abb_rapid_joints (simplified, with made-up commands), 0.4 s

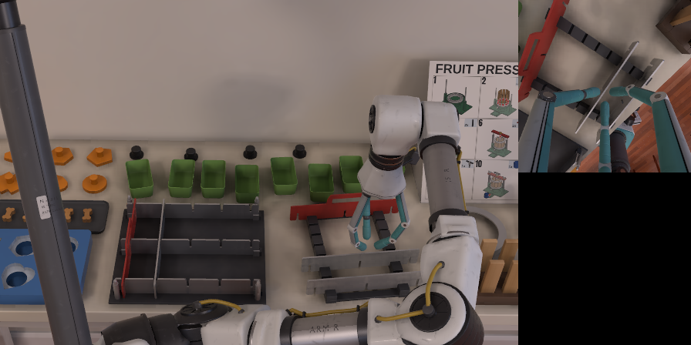R joints 80 137 -44 102 -60 102 -10, 286 -572 920, 0 1 -100, -98 18 0, 18, tips 0 -15 199, 13 8 199, -13 8 199. Torso joints 69. Base. Camera -563 -7 1980, 69 -27 -67, -34 -94 3
MoveAbsJ [79.9,136.5,-43.7,102.0,-60.2,102.2,-10.3], v10, fine, tool0;
g_MoveTo 18.4;
Set_thumb [0.0,-15.3,199.4];
Set_index [13.3,8.2,199.3];
Set_middle [-13.5,8.3,199.1];
Set_torso [69.3];
Set_base [0.0,0.0,0.0];

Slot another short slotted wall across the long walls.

MoveAbsJ [80.3,137.1,-45.3,101.4,-61.5,101.7,-9.9], v50, fine, tool0;
Set_thumb [0.0,-15.1,199.2];
Set_index [13.4,8.2,199.2];
Set_middle [-13.0,8.2,199.3];
